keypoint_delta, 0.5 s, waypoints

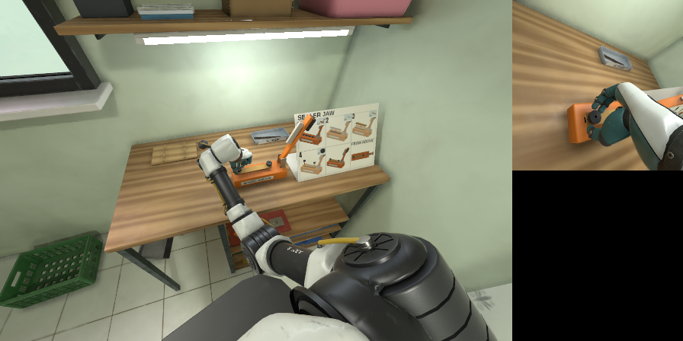R -65 565 540, 0 100 -1, 33 1 94, 31, tips 15 24 124, 24 70 125, 6 70 125, -10 41 60, -22 40 55. Base. Head -34 45. Camera 1449, 1 73 68, 100 -2 0

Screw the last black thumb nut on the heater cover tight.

R499500501558501511443500491t500500500i500500500m500500500r500498505l501500505 B500500500 E501500
